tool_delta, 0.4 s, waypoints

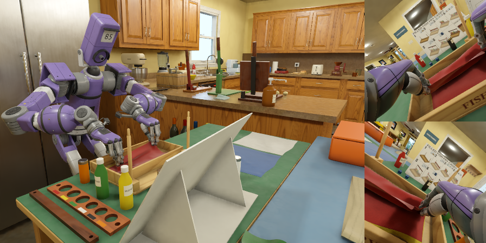R -232 373 819, 27 94 -21, 74 -34 -58, 0, tips 14 40 126, 25 49 125, 6 49 127, -10 43 56. L -123 365 1003, 28 94 -21, -74 35 57, 0, tips 15 -40 126, 25 -48 125, 8 -49 127, -10 -43 56. Base. Camera 424, 0 26 97, 100 -1 0

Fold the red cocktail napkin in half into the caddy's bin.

R500497499503500500500t502518494i497492497m500492496r500499501 L500505498497500500500t501484495i497507497m498508495r500501500 B500500500
